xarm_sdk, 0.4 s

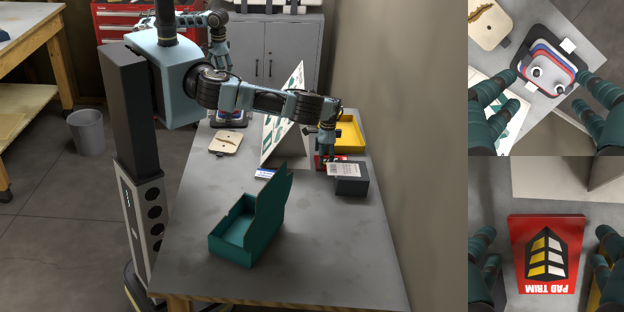R 527 -275 837, 0 0 -100, 59 81 0, 102, tips 18 -59 131, 19 59 131, -19 59 131, -19 -59 131. L 380 224 1042, 0 0 -100, 1 100 0, 59, tips 19 38 131, 19 -38 131, -19 -37 131, -19 38 131. Base. Camera -530 -1244 1826, 45 68 -58, 83 -56 -1
right.set_servo_cartesian([526.6, -275.0, 837.1, -179.9, -0.1, 143.7])
right.set_gripper_position(775)
right.move_thumb(18.3, -59.2, 131.3)
right.move_index(18.6, 58.9, 131.0)
right.move_middle(-18.6, 59.2, 131.5)
right.move_ring(-18.6, -59.1, 131.0)
left.set_servo_cartesian([379.6, 224.0, 1042.3, 179.8, 0.0, 179.6])
left.set_gripper_position(451)
left.move_thumb(18.7, 37.5, 130.6)
left.move_index(18.6, -37.9, 130.9)
left.move_middle(-18.6, -37.5, 130.9)
left.move_ring(-18.6, 38.0, 131.0)
base.move(0.0, 0.0, 0.0)

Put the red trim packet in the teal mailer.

right.set_servo_cartesian([526.9, -275.3, 814.8, -179.9, 0.0, 143.7])
right.set_gripper_position(777)
right.move_thumb(18.3, -59.1, 131.0)
right.move_index(18.6, 59.2, 130.9)
right.move_middle(-18.6, 59.0, 130.9)
right.move_ring(-18.6, -58.7, 130.5)
left.set_servo_cartesian([379.5, 224.0, 1042.3, 179.8, 0.0, 179.6])
left.set_gripper_position(458)
left.move_thumb(18.7, 37.6, 130.3)
left.move_index(18.6, -38.4, 131.0)
left.move_middle(-18.6, -37.3, 130.4)
left.move_ring(-18.6, 38.3, 131.1)
